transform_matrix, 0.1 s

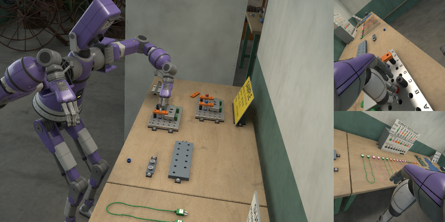R 375 -406 318, 0 0 -100, 92 -38 0, 96, tips 15 -12 123, 21 106 124, 4 106 125, -13 107 122. L 393 310 54, 0 0 -100, -36 93 0, 38, tips 15 -20 124, 24 -73 125, 7 -73 125, -10 -40 66. Base. Camera 1177 -1189 954, -39 78 -48, 87 48 7
right matrix: 0.382 0.924 0.002 0.375 0.924 -0.382 0.004 -0.406 0.004 0.001 -1.000 0.318; gripper: 0.096; thumb: 0.015 -0.012 0.123; index: 0.021 0.106 0.124; middle: 0.004 0.106 0.125; ring: -0.013 0.107 0.122
left matrix: -0.933 -0.360 0.003 0.393 -0.360 0.933 -0.001 0.310 -0.002 -0.002 -1.000 0.054; gripper: 0.038; thumb: 0.015 -0.020 0.124; index: 0.024 -0.073 0.125; middle: 0.007 -0.073 0.125; ring: -0.010 -0.040 0.066
base: 0.000 0.000 0.000

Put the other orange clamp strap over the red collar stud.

left matrix: -0.933 -0.360 0.003 0.393 -0.360 0.933 -0.001 0.310 -0.002 -0.002 -1.000 0.067; thumb: 0.015 -0.021 0.124
